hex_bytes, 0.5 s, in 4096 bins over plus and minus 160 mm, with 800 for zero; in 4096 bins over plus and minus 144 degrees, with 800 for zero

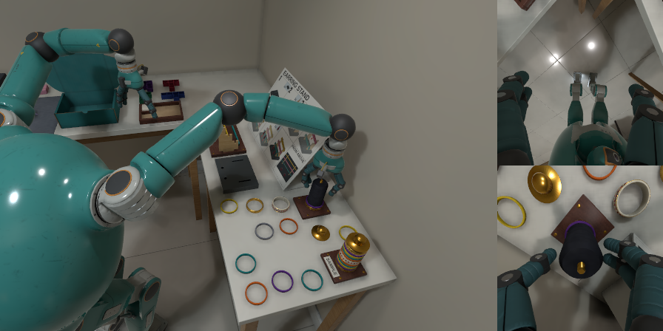R 267 656 608, -1 100 1, -87 -1 49, 62, tips 0 -40 146, 12 38 146, -12 39 147. L -367 568 874, 0 100 0, 89 0 -45, 126, tips 0 75 145, 12 -74 147, -12 -74 147. Base. Camera 758, 4 69 73, 100 -6 0

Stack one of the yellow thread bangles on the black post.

8E85755B58037FD88F821800800800800800800800800800800800800800800800000800800800800800800800800800800800800
